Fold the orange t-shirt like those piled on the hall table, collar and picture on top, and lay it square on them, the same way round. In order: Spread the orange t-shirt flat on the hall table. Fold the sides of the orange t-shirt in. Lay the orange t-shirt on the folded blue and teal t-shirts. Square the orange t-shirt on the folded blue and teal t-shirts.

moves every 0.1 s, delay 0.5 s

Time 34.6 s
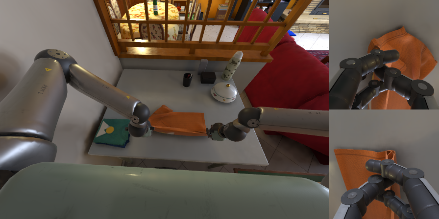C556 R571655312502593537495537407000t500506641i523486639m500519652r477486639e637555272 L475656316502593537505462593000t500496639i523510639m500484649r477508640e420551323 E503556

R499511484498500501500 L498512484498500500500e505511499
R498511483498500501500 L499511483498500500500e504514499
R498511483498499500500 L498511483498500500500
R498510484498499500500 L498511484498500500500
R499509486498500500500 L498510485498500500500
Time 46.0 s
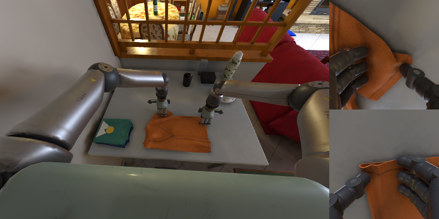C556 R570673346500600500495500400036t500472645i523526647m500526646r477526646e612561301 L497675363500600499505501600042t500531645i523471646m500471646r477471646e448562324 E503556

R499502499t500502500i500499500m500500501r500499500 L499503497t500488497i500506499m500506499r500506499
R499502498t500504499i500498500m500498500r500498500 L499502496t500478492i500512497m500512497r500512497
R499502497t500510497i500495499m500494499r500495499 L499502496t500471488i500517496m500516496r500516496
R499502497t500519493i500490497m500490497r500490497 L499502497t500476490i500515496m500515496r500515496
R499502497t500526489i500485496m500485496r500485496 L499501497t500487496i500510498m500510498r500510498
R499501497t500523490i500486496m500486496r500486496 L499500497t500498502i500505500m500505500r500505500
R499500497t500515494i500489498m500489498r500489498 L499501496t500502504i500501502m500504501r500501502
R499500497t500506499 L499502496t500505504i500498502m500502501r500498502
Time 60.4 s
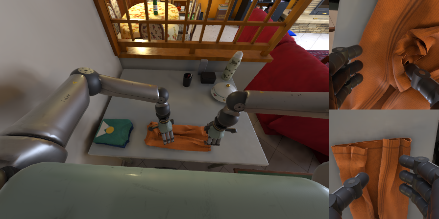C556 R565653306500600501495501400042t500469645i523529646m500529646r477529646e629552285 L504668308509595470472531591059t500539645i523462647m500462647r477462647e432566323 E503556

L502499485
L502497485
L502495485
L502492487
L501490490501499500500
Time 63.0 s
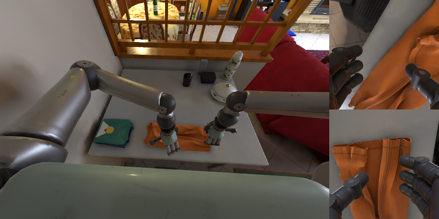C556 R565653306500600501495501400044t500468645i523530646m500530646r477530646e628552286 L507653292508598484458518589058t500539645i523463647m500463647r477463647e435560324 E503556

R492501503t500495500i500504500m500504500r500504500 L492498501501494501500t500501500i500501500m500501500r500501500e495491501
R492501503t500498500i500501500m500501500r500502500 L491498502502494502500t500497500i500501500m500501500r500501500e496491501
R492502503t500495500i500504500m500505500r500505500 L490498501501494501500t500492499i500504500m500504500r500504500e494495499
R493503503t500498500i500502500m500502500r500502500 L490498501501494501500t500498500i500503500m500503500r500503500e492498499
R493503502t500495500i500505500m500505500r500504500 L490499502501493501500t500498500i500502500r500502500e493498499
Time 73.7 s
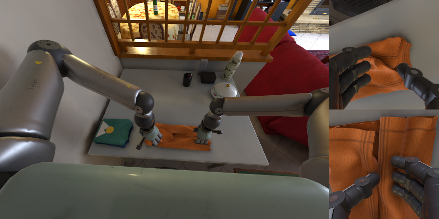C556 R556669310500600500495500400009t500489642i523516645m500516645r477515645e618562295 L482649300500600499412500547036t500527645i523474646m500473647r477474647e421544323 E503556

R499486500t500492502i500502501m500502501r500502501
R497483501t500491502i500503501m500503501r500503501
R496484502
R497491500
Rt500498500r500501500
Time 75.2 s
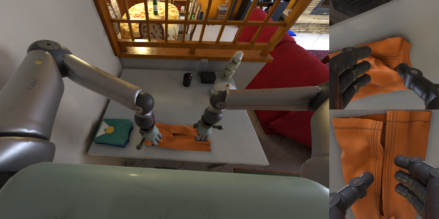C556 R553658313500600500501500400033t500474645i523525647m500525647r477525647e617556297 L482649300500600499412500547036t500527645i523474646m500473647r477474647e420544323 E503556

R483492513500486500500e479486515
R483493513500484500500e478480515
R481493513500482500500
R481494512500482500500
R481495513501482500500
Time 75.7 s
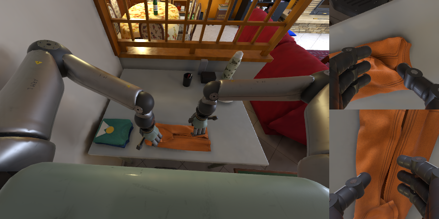C556 R545652320500600500521500402036t500472645i523526647m500526647r477526647e610552303 L482649300500600499412500547036t500527645i523474646m500473647r477474647e421544322 E503556

R481495514501483500500
R482497513500484500500
R483498511500486500500
R487499507500490500500
R492499504500493500500
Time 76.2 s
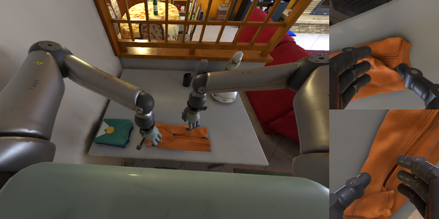C556 R535649328500600500552500415036t500472645i523526647m500526647r477526647e598546310 L482650300500600499412500547036t500527645i523474646m500473647r477474647e421545322 E503556

R497499501
hold
hold
hold
hold
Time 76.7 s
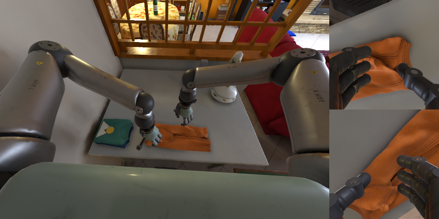C556 R527648333501600500570499429036t500472645i523526647m500526647r477526647e590545314 L482649300500600499412500547036t500527645i523474646m500473647r477474647e421545322 E503556

hold
hold
R501500499
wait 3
R500499499
R501499499 L501499499 B500500501
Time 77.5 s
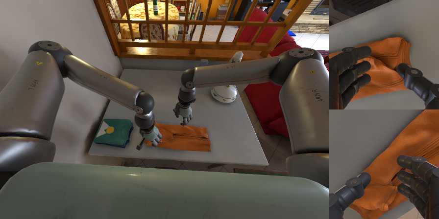C556 R527648334500600500571500429036t500472645i523526647m500526647r477526647e589545314 L482649300500600499412500547036t500527645i523474646m500473647r477474647e421545322 E503556

R502499499 L502499500500501500500 B500500503
R503499499500501500500 B499500504
R504499499 L502500500500501500500 B499499505
R504499498500501500500 L503500500 B499499506
R505499498500502500500 L504499501500501500500 B499499507
R506499499500502500500 L505499502500502500500 B499499508
R507499499500502500500 L505499502500502500500 B499499510
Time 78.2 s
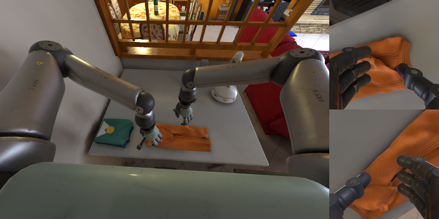C556 R528648334500600500570500429036t500472645i523526647m500526647r477526647e590545313 L483649300500600499412500548036t500527645i523474646m500473647r477474647e421545322 E503556

R508499498500502500500 L505500501500502500500 B499499511
R509499498500503500500 L505500502501503500500 B498499512
R509499498501503500500 L506499502501503500500 B498499513
R510500497501503500500 L507499502500503500500 B498499514
R510499497500503500500 L507499502500503500500 B498499514
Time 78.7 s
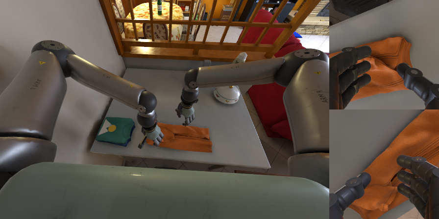C556 R531648333500600500568500427036t500472645i523526647m500526647r477526647e593545312 L485649301500600499414500550036t500527645i523474646m500473647r477474647e423545323 E503556

R511499498500503500500 L508499503500503500500 B498498515
R512499497500503500500 L509499503500503500500 B498498517
R513500497500503500500 L509499502500503500500 B498498518
R513499497500504500500 L509500502500504500500 B497499518
R513499496500504500500 L509500503500504500500 B497498519
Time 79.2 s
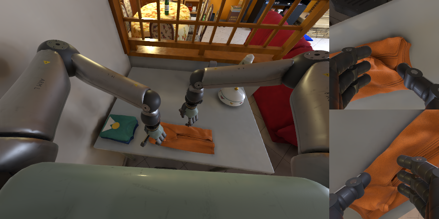C556 R536648333500600500564500423036t500472645i523526647m500526647r477526647e598545310 L488649303500600500416500555036t500527645i523474646m500473647r477474647e426545324 E503556

R513499495500504500500e509497494 L510499503500504500500 B497498519
R514499495500504500500 L510499503500504500500 B497498521
R515499496500504500500 L511499503501504500500 B497498521
R514499495500504500500 L511499503501504499500 B497498522
R515500494500505500500 L511499502500505500500 B497498522
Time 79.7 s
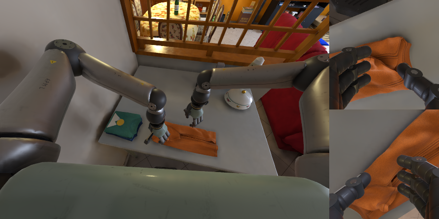C556 R543648331500600500559500419036t500472645i523526647m500526647r477526647e604545307 L494650305500600499420500560036t500527645i523474646m500473647r477474647e431545324 E503556

R515499494500505499500 L512499502500505500500 B497498523
R515499493500505499500 L512499502500505500500 B497497524
R515499493500505500500 L512500502500504500500 B497497524
R516499493500504500500 L512500502500504500500 B497498523
R517499493500504500500 L513499502500505500500e513497500 B497498524
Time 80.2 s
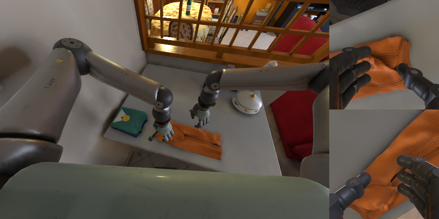C556 R551648329500600500552500414036t500472645i523526647m500526647r477526647e611544302 L500649307500600499426500567036t500527645i523474646m500473647r477474647e437544325 E503556

R515499493500505500500 L512499501500505499500 B497498525
R515499492500505500500 L513499501500505499500 B496498525
R515499491500505499500 L513500501500505500500 B496497525
R515499491500505499500 L512499500501505500500 B497497524
R515499491500505500500 L513499500501505500500 B497498524
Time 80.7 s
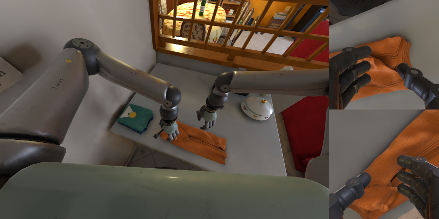C556 R560648326500600500544500410036t500472645i523526647m500526647r477526647e619544296 L507649309499600499432500573036t500527645i523474646m500473647r477474647e444544325 E503556

R515499491500505500500 L513499501500505500500 B496498525
R514499491500505500500 L512500500500505500500 B496497525
R514499490500505500500 L512499499500505499500 B497497524
R514499490500505500500 L512499499500505500500 B497498523
R513499490500505500500e509498487 L512499499500504500500 B497498523
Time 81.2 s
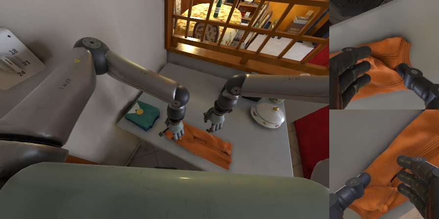C556 R569648322500600500535500406036t500472645i523526647m500526647r477526647e626544289 L514649309500600500439500579036t500527645i523474646m500473647r477474647e451544325 E503556

R513499490500504500500 L512499500500504500500 B497498524
R512499490500504499500 L511500499500505500500 B497498523
R512499489500505499500 L511500498500505500500 B497498522
R512499489500505500500 L511499498500504499500 B497498522
R512499490500504500500 L511499498501504499500 B497498522
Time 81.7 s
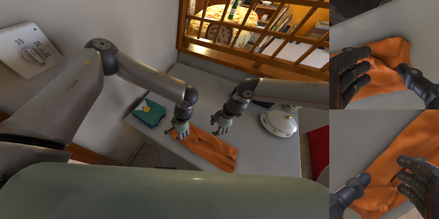C556 R577648317500600500526500403036t500472645i523526647m500526647r477526647e632545280 L522649310499600499447500585036t500527645i523474646m500473647r477474647e457544324 E503556

R511499490500504500500 L511499498501504500500 B497498521
R509499490500504500500 L510499498500504500500 B497498519
R509499490500504500500 L510499497500504500500 B497498519
R509499490500504500500 L509499498500504500500 B498498519
R509499491500503500500 L508499497500504500500 B498498518
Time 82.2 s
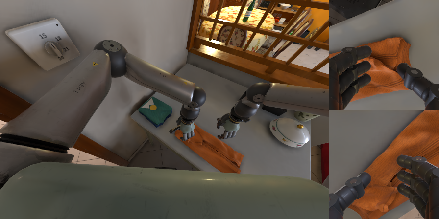C556 R585648312500600500518500402036t500472645i523526647m500526647r477526647e637546272 L528649309500600500454500589036t500527645i523474646m500473647r477474647e464544323 E503556

R508499492500503499500 L507500498500503500500 B498498516
R507499491500503499500 L507500497500503500500 B497498516
R507499491500503500500 L507499497500503499500 B498499515
R506499492500503500500 L507499497500502499500 B498499514
R505499493500503500500 L506499498500502500500 B498499513
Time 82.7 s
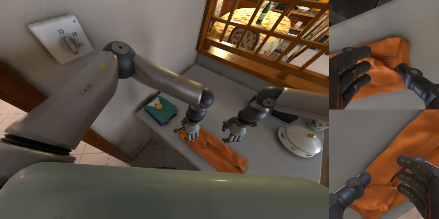C556 R590648307500600500510500401036t500472645i523526647m500526647r477526647e641547264 L534649309499600500461500592036t500527645i523474646m500473647r477474647e469544321 E503556

R505499493500502500500 L505499498500503500500 B498499512
R504499493500502500500 L505499498 B499499510
R503499494500502500500 L504499498501502500500 B499499510
R503499495 L503499498 B499499509
R503499495500501500500 L503499498500502500500 B499499508
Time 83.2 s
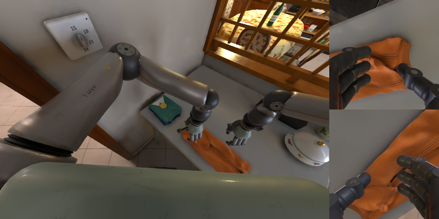C556 R595648303500600500504500400036t500472645i523526647m500526647r477526647e643547257 L539649308500600499466501594036t500527645i523474646m500473647r477474647e473545320 E503556

R502499496500502500500 L502499498 B499499506
R501499497 L502499498 B499500505
R501499497 L501500498500501500500 B499500504
R500499497 B500500503
L499499499
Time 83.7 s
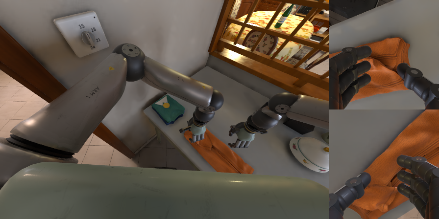C556 R597648300500600500502500400036t500472645i523526647m500526647r477526647e644548253 L541649307499600500470500595036t500527645i523474646m500473647r477474647e476544318 E503556

L500499499
hold
hold
R497499501500499500500 L499500499500499500500
R495499504500497500500t500498500i500502500m500502500r500502500 L498501500500498500500
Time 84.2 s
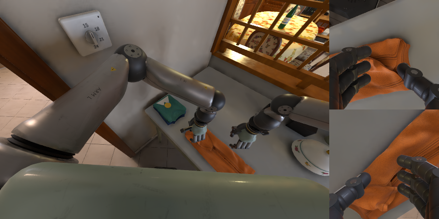C556 R598648299500600500500500400036t500472645i523526647m500526647r477526647e644548251 L542649307499600499471500596036t500527645i523474646m500473647r477474647e477545318 E503556

R494499508500496500500 L498501502500497499500
R492499510500495500500 L498502503501496499500
R490499513500493500500 L498503502501496500500
R489500515500492501500 L498504502500495500500
R488500516500491501500 L499504503500494499500
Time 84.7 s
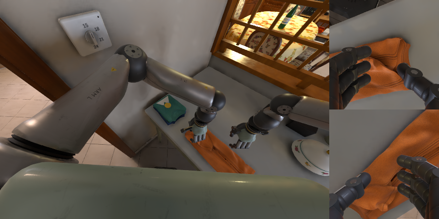C556 R597648300500600500502500400036t500472645i523526647m500526647r477526647e644548252 L542650307499600499470500595036t500527645i523474646m500473647r477474647e477545318 E503556

R487500516500490500500 L499505504501493499500
R486501517500490500500 L498505504501493499500
R487501516500490501500 L497505503500493499500
R487501515500490501500 L498505503500493499500
R486501515500490500500 L499505502501494500500
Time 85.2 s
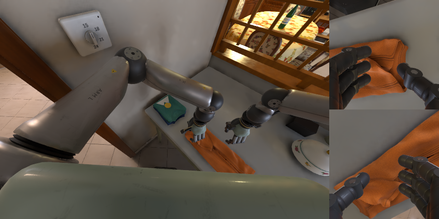C556 R592649308499600499516499401040t500470645i523528647m500528647r477528647e641547263 L542652309500600500461500592036t500527645i523474646m500473647r477474647e476547319 E503556

R485502514500490500500 L499505502501494500500
R485502513500490501500 L499505502500493499500
R485502513500490501500e488496519 L499505502500493499500
R485502513501491500500e487497519 L499505501501494499500
R484502512501491500500 L499505501501495499500
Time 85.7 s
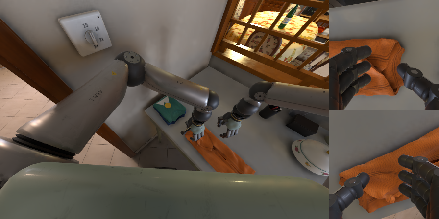C556 R585650317498600498535499406040t500470645i523528647m500528647r477528647e635547275 L542655311501600501449500586036t500527645i523474646m500473647r477474647e475550319 E503556

R484504510500491501500 L499505501500497500500
R483506511500492501500 L499506501500498500500
R482507512500493500500 L500506501500498500500
R482509512500493500500 L499506501500497500500
R484511510501493500500 L499506501
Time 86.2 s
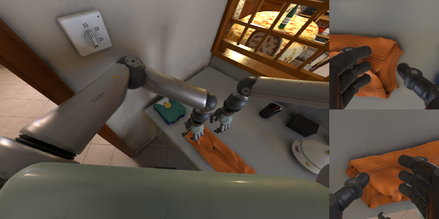C556 R577652325498600498551499414040t500470645i523528647m500528647r477528647e629546285 L542658312502600502439500580036t500527645i523474646m500473647r477474647e474553319 E503556

R488511507501494500500 L499505501500498499500
R492511503501495500500 L499505500500498499500
R494511500 L499504500500498500500
R496511499 L500503500
R497509498 L499502500501499500500
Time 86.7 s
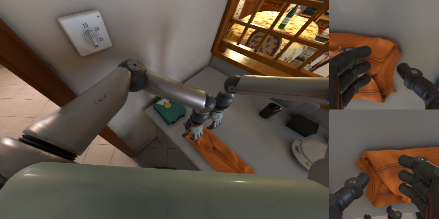C556 R568657331497600497563500423040t500470645i523528647m500528647r477528647e621549294 L542662314502600502436500577036t500527645i523474646m500473647r477474647e475556318 E503556

R497506498 L499502499
R498502498 L499500499500499500500
hold
L499499499
hold
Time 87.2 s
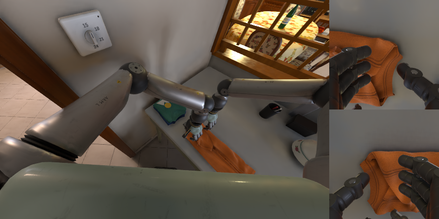C556 R566663332497600498567500426040t500470645i523528647m500528647r477528647e618552297 L542665314502600502434500575036t500527645i523474646m500473647r477474647e475558318 E503556

hold
R499499499500500499500
R499500500 L499500499
R499502500 L499502499
R499504500501500500500 L499504499
R500506501501500499500 L499506499499500501500
R500507502 L500507500
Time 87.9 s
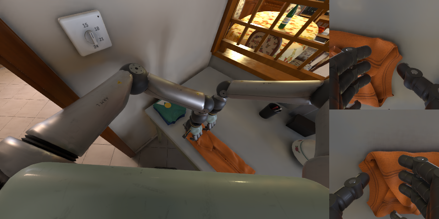C556 R565664332498600498567500425040t500470645i523528647m500528647r477528647e617553297 L542665314502600502433500574036t500527645i523474646m500473647r477474647e475558318 E503556

R499507502501500499500 L500508500
R499507502 L499508499e501510498
R498507501501500499500 L499507499500500501500e500512497
R498506501 L499506499e501510497
R499504501 L500505499
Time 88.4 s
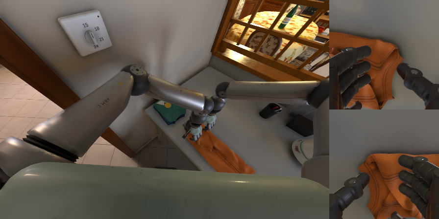C556 R566667333499600499567500426040t500470645i523528647m500528647r477528647e616555298 L542667314501600501433500574036t500527645i523474646m500473647r477474647e477560317 E503556

R500502500 L500503499
L499501500499500500500
hold
L499499499500500500500
hold
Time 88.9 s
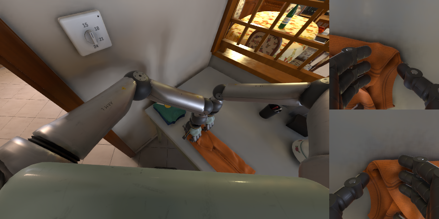C556 R565670334500600500567500426040t500470645i523528647m500528647r477528647e614557299 L543672314500600500433500574036t500527645i523474646m500473647r477474647e477565316 E503556

hold
hold
R499499500
hold
R498499499
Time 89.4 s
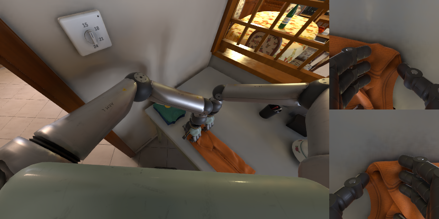C556 R565671334500600500567500426040t500470645i523528647m500528647r477528647e614557299 L543672314500600500433500574036t500527645i523474646m500473647r477474647e478565316 E503556

hold
hold
hold
R499500499 L499500499
R499502499 L499502499
R499502499 L499503499
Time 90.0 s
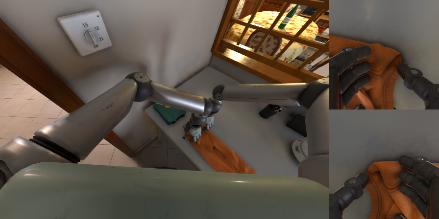C556 R565671335500600500567500426040t500470645i523528647m500528647r477528647e614557299 L543672314500600500433500574036t500527645i523474646m500473647r477474647e478565316 E503556

R499502499 L499502499
R499502499 L498502499
R499503499 L498503499
R499503499
hold
R500502499
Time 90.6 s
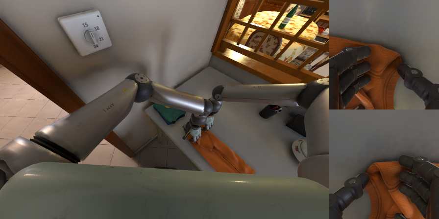C556 R565672335500600500567500425040t500470645i523528647m500528647r477528647e614558299 L543673314500600500433500574036t500527645i523474646m500474647r477474647e478566315 E503556

L498502500
R499502499 Lr500499501
Lm500500501
R499502499501500500500 Lr500498501
hold
hold
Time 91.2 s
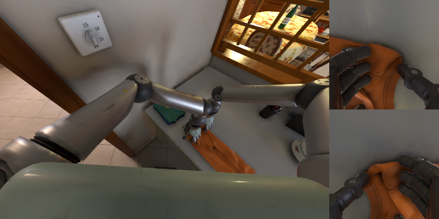C556 R565673335500600500567499426040t500470645i523528647m500528646r477528647e614558300 L543674315500600500433501574036t500527645i523474646m500474646r477475646e478566316 E503556

R499503500500500499500 L498503499500500500500
R499502500498500498500 L498502500499500499500i500499501
R499502500497500497500 L498502500498500498500
R499502499497500497500m500500501 L498502500497500498500m500499500
R500502499498500498500 L498502499498500499500
L499502499
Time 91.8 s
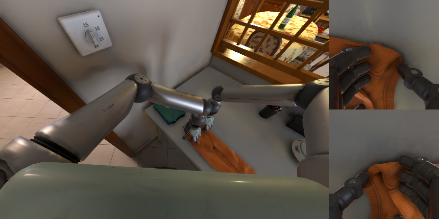C556 R565673335501600500567499426040t500470645i523528647m500528646r477528647e613558300 L543674315501600499433501574035t500527645i523474646m500474647r477475646e477566316 E503556

Lr500498500
R500502498 Li500500499
Lt500501501
hold
Rt500499501
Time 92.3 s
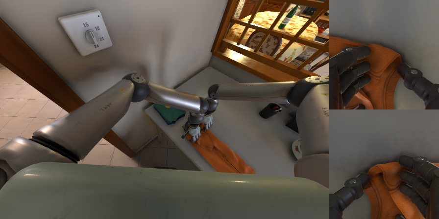C556 R565673335505600495567493426040t500471645i523528647m500529647r477528647e610558303 L543674315504600496433506574036t500527644i523474647m500474647r477474647e475567317 E503556

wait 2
R500503498499500499500t500501500i500499500m500499500r500499500 Lt500502501m500500501r500499501
Rt500506499i500496499m500496499r500496499
R500502498t500515496i500491498m500491498r500491498 L499502499499500499500t500499500i500502500m500502500r500502500
Rt500524491i500487496m500486496r500487496 Lt500493498i500503500m500504499r500503499
R500502499499500499500t500528488i500484496m500483496r500484496 Lt500483495i500508499m500509498r500508498
Rt500519492 Lt500475490i500512497m500513496r500513496
